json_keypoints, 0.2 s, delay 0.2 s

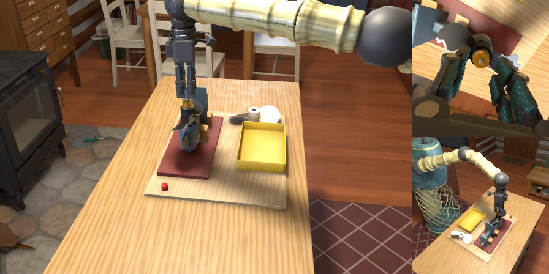R 923 -522 238, 0 0 -100, 15 99 0, 42. Camera 1005 481 720, -11 -83 -54, -99 14 -2
{"arm": {"points": [922.5, -522.2, 357.9, 917.9, -552.3, 237.8, 927.2, -491.4, 238.0]}}

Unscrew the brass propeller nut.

{"arm": {"points": [922.4, -521.1, 355.0, 917.7, -551.4, 234.9, 926.9, -490.4, 235.0]}}
